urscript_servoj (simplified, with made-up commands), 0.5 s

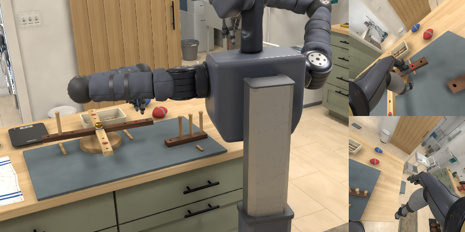R joints 120 27 -80 108 -94 98 -100, 466 -45 1352, 0 0 -100, 100 0 0, 96, tips 15 -12 123, 21 106 124, 4 106 125, -13 107 122, -28 104 102. L joints 79 80 -87 129 49 -70 71, 470 339 1080, 1 -1 -100, -97 -25 -1, 26, tips 15 -26 124, 24 -67 125, 6 -68 125, -10 -40 66, -21 -39 60. Torso joints 814. Base. Camera -1292 456 1771, 91 -13 -38, -16 -99 -5
right: servoj([2.0998, 0.4771, -1.4018, 1.8877, -1.6337, 1.7138, -1.7443])
right: rq_move(0)
right: set_thumb([0.015, -0.012, 0.123])
right: set_index([0.021, 0.106, 0.124])
right: set_middle([0.004, 0.106, 0.125])
right: set_ring([-0.013, 0.107, 0.122])
right: set_little([-0.028, 0.104, 0.102])
left: servoj([1.3799, 1.4031, -1.5116, 2.2491, 0.8478, -1.2187, 1.2441])
left: rq_move(186)
left: set_thumb([0.015, -0.026, 0.124])
left: set_index([0.024, -0.067, 0.125])
left: set_middle([0.006, -0.068, 0.125])
left: set_ring([-0.010, -0.040, 0.066])
left: set_little([-0.021, -0.039, 0.060])
set_torso([0.814])
set_base([0.000, 0.000, 0.0000])

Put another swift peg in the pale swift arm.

right: servoj([2.1008, 0.4775, -1.4003, 1.8889, -1.6329, 1.7140, -1.7431])
left: servoj([1.3365, 0.9287, -1.5224, 2.3208, 0.7320, -1.6897, 1.7481])
left: rq_move(185)
set_base([0.000, 0.000, 0.0002])
